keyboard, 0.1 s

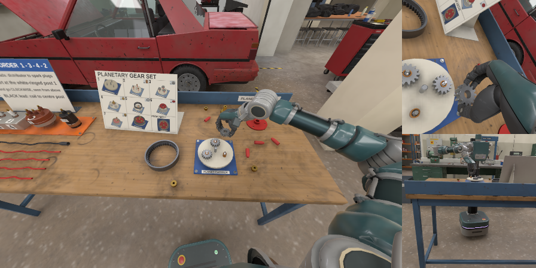R 109 443 414, 0 100 1, -67 0 74, 38, tips 15 20 124, 24 73 125, 6 72 125, -10 43 56, -22 42 51. Base. Head -9 48. Camera 1390, 0 74 67, 100 0 0

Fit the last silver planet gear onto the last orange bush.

> a1 r3 s20 q3 x15
